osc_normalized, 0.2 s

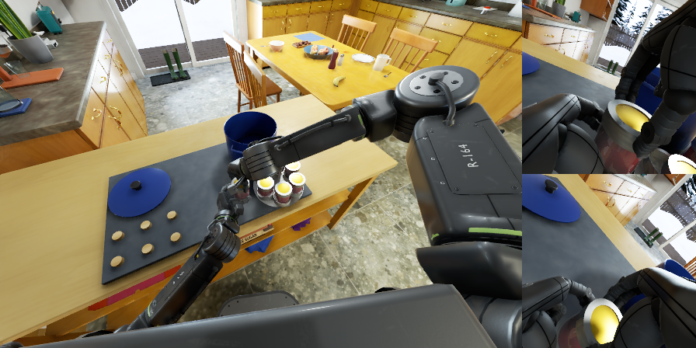R 456 17 129, -1 0 -100, 86 51 -1, 49, tips 13 9 104, 20 70 105, 5 71 105, -9 36 47, -18 35 43. L 454 18 83, 63 -63 -45, -71 -70 0, 54, tips 11 -5 104, 20 -72 105, 5 -72 106, -8 -35 49, -18 -35 43. Base. Camera 128 -10 585, 62 -8 -78, -12 -99 0

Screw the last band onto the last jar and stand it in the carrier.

[-0.010, 0.001, -0.003, -0.005, 0.002, 0.508, 0.16, 0.002, 0.005, -0.006, 0.000, 0.000, 0.000, -0.001, -0.007, -0.006, 0.000, 0.000, 0.000, 0.000, 0.000, 0.000, 0.003, -0.001, 0.003, 0.003, -0.002, -0.292, -0.57, 0.005, 0.007, 0.000, 0.000, -0.016, 0.000, 0.000, -0.013, 0.001, 0.000, 0.013, 0.018, 0.000, 0.008, 0.019, 0.000, 0.000, 0.000]
